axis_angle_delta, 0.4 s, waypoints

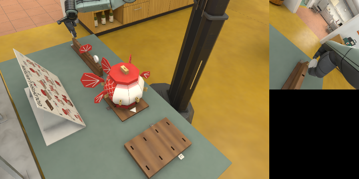R 731 -174 875, -14 -9 -99, 50 -87 1, 24, tips 19 26 149, 20 85 150, 8 53 80, -13 49 72. Base. Camera 488 1043 1584, -13 -67 -73, -99 12 6

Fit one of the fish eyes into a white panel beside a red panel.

position: 0.5 3.6 3.5; rotation: 0.03 0.05 1.00 10.8; gripper: 0.9; thumb: 0.1 1.2 -0.2; index: 0.1 -1.2 -0.3; middle: 0.0 0.1 -0.4; ring: 0.0 0.2 -0.4
